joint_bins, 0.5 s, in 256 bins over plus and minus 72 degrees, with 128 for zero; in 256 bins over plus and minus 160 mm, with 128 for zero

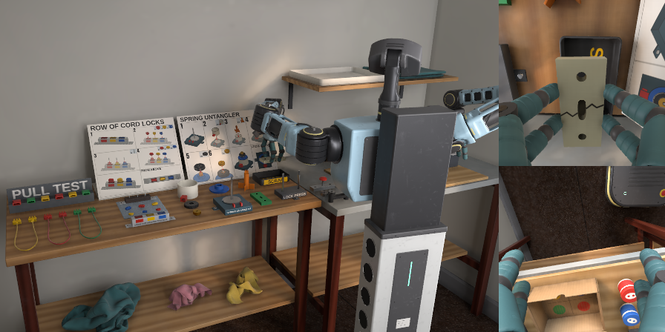R joints 42 136 -40 138 121 -74 -77, 259 -398 968, 0 0 -100, 0 100 0, 112, tips 19 -66 131, 19 66 131, -19 66 131, -19 -66 131. L joints 97 20 -104 49 -76 85 38, 616 184 888, -2 -1 -100, 98 18 -2, 38, tips 18 27 130, 19 -28 131, -19 -27 130, -19 27 131. Torso joints 619. Base. Camera -1243 782 1540, 91 -24 -33, -25 -97 1

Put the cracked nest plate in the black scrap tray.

128 128 128 128 128 128 128 255 128 128 128 128 128 128 128 128 128 128 128 128 117 124 127 120 125 118 125 52 128 128 128 128 128 128 128 128 128 128 128 128 128 128 128 128
